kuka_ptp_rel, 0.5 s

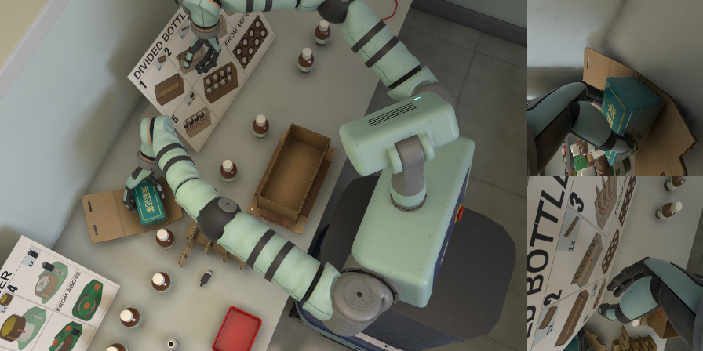R joints 117 53 -82 63 -101 113 -52, 650 -143 215, 35 63 -69, -50 -50 -71, 22, tips 13 22 104, 18 56 105, 3 57 105. L joints 111 18 -111 39 128 -119 112, 647 159 32, -46 34 -82, -71 -70 11, 56, tips 12 -8 106, 17 -76 107, 3 -76 105. Torso joints 142. Base. Camera 215 419 1326, 14 -32 -94, -91 -41 0

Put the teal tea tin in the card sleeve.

R: PTP_REL {A1 -3.04, A2 0.41, A3 2.81, A4 9.48, A5 0.08, A6 -5.09, A7 10.45}
R: GRIP(22.1)
L: PTP_REL {A1 -0.06, A2 0.02, A3 -0.02, A4 0.10, A5 -0.06, A6 0.09, A7 0.06}
L: GRIP(59.9)
L: SET_thumb({thumb_x -1.5, thumb_y 24.1, thumb_z 1.8})
L: SET_index({index_x 0.0, index_y -20.1, index_z -0.5})
L: SET_middle({middle_x -0.2, middle_y -9.2, middle_z 0.1})
